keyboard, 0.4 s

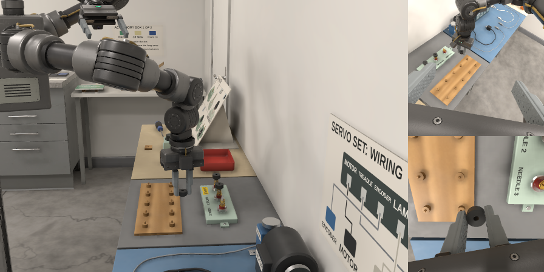R -56 489 1123, 0 100 0, 95 0 32, 25. L -303 79 1402, 43 58 -69, -85 0 -53, 110. Camera 1389, 0 28 96, 100 -1 0

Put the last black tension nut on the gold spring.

R> d83 r7 w26 x4
